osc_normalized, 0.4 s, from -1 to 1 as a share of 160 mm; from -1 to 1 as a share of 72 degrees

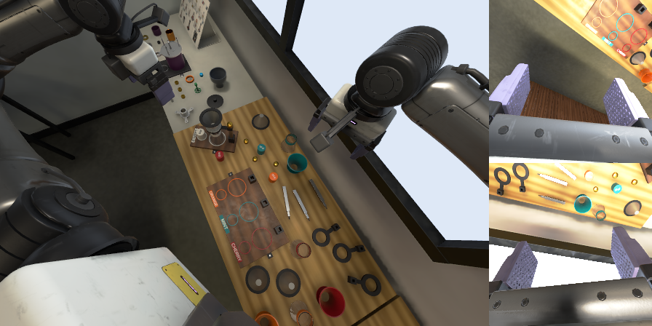R 482 14 607, 0 0 -100, 0 100 0, 94. L 314 410 622, 0 0 -100, 0 -100 0, 94. Base. Head 40 69. Camera 203 36 962, 28 23 -93, 64 -77 0

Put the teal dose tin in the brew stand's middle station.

[0.000, 0.000, 0.000, 0.000, 0.000, 0.000, -1.00, 0.000, 0.000, 0.000, 0.000, 0.000, 0.000, -1.00, 0.289, 0.646, 0.150, 0.000, 0.000]
